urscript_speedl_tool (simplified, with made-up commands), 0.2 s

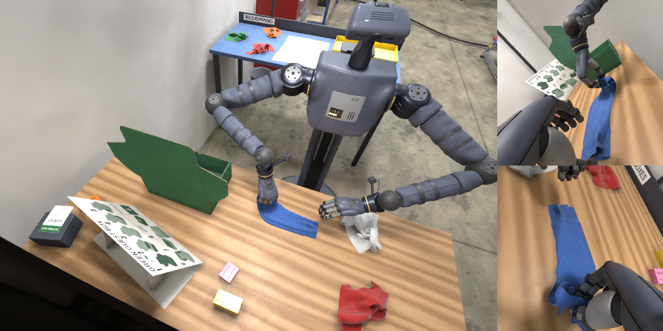R 106 906 591, -10 96 26, 35 27 -90, 5, tips 16 38 125, 20 59 126, 4 57 125, -13 52 122, -28 54 109. L 343 869 493, -42 91 2, 91 42 -4, 56, tips 15 -12 124, 21 -83 125, 4 -83 125, -13 -83 122, -28 -84 109. Base. Camera 962, 2 76 65, 100 -2 0

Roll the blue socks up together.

right: speedl(in_tool([-0.004, 0.040, -0.029, 0.51, -0.03, -0.01]), a=5)
right: rq_move(254)
right: set_thumb([0.002, 0.012, -0.010])
right: set_index([0.001, -0.006, -0.004])
right: set_middle([0.000, 0.000, 0.000])
right: set_ring([0.000, 0.000, 0.000])
right: set_little([0.000, 0.000, 0.000])
left: speedl(in_tool([0.000, 0.000, 0.000, 0.00, 0.00, 0.00]), a=5)
left: rq_move(106)
left: set_thumb([0.000, 0.000, 0.000])
left: set_index([0.000, 0.000, 0.000])
left: set_middle([0.000, 0.000, 0.000])
left: set_ring([0.000, 0.000, 0.000])
left: set_little([0.000, 0.000, 0.000])
set_base([0.000, 0.000, 0.00])
